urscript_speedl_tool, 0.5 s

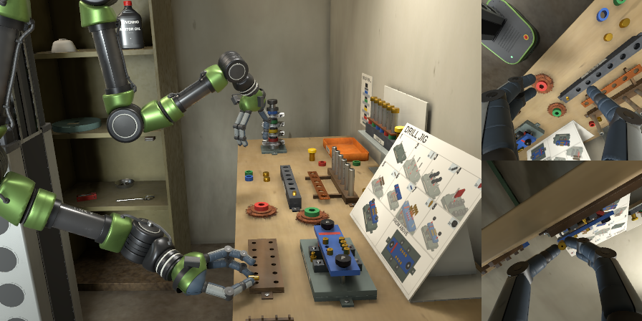R -7 491 805, 98 17 8, -1 -41 91, 15, tips 0 -11 145, 12 13 147, -12 30 147. L 28 330 1336, 0 100 0, 75 0 66, 78, tips 0 48 146, 12 -47 147, -12 -47 147. Base. Camera 531, -1 29 96, 100 4 0

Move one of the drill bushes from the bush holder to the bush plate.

speedl(in_tool([-0.078, 0.051, 0.040, -0.05, 0.13, -0.03]), a=5) # right
rq_move(254) # right
set_thumb([0.000, 0.000, 0.000]) # right
set_index([0.000, 0.000, 0.000]) # right
set_middle([0.000, 0.000, 0.000]) # right
speedl(in_tool([0.000, 0.000, 0.000, 0.00, 0.00, 0.00]), a=5) # left
rq_move(96) # left
set_thumb([0.000, 0.000, 0.000]) # left
set_index([0.000, 0.000, 0.000]) # left
set_middle([0.000, 0.000, 0.000]) # left
set_base([0.000, 0.000, 0.000])
